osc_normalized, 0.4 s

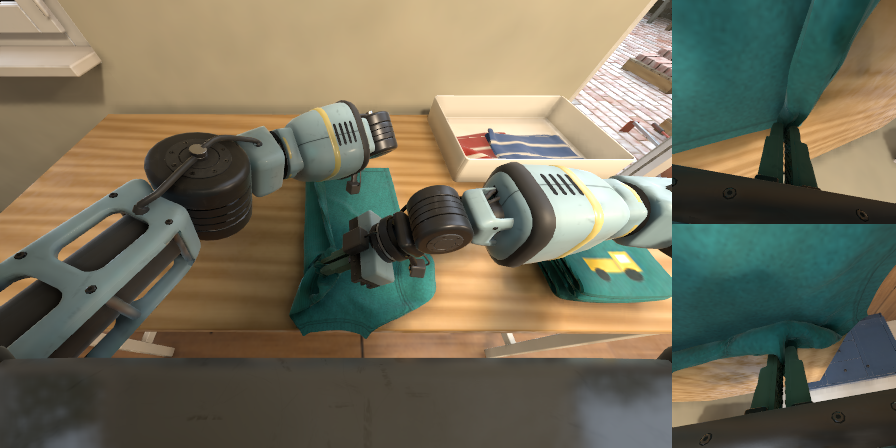R 381 14 851, 0 71 -70, -100 0 0, 5. L 677 40 832, 42 56 -72, -13 82 56, 4. Base. Head 0 55. Camera 206 0 1238, 57 0 -82, 0 -100 0

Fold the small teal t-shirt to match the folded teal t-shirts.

[-0.007, 0.065, 0.000, 0.000, 0.000, 0.000, 0.93, 0.004, 0.021, -0.001, 0.014, 0.000, 0.000, 0.88, 0.000, 0.000, 0.000, 0.000, 0.000]
